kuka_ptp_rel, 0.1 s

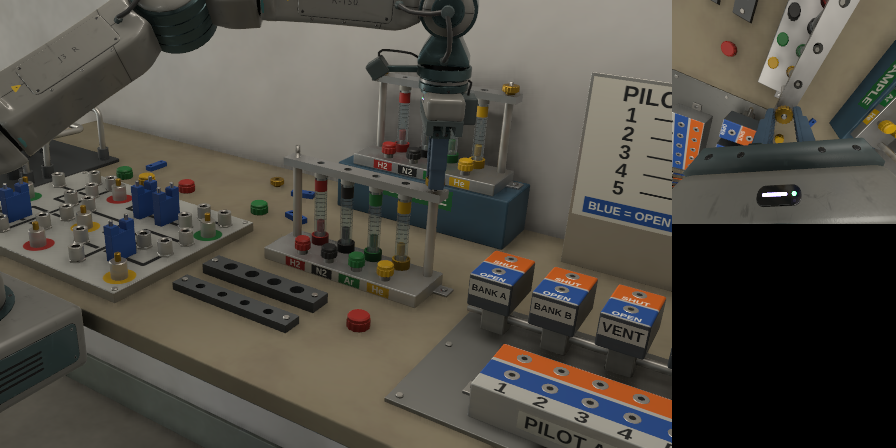R joints 17 57 -64 59 49 88 171, 524 -442 1022, 1 0 -100, 85 52 1, 26. Torso joints 490. Base. Camera -357 -849 1369, 77 49 -40, 55 -83 3

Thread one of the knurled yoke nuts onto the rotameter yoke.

PTP_REL {A1 -0.05, A2 -0.03, A3 -0.02, A4 0.06, A5 -0.02, A6 -0.02, A7 0.00}
GRIP(35.8)
